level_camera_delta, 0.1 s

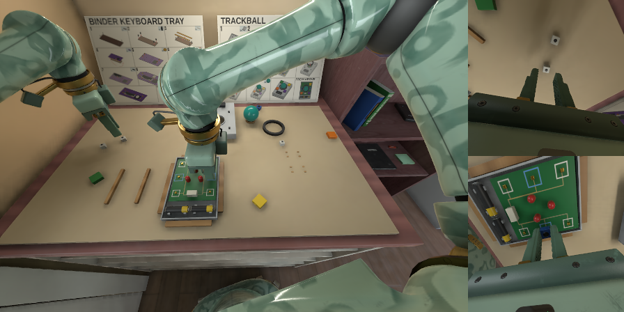R -58 315 208, 0 100 -1, -2 1 100, 17. L -346 303 345, 1 100 0, -56 1 83, 27. Base. Head -16 51. Camera 363, 0 78 63, 100 0 0

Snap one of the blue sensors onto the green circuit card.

R501504501501499500483 L500500500 B500500500
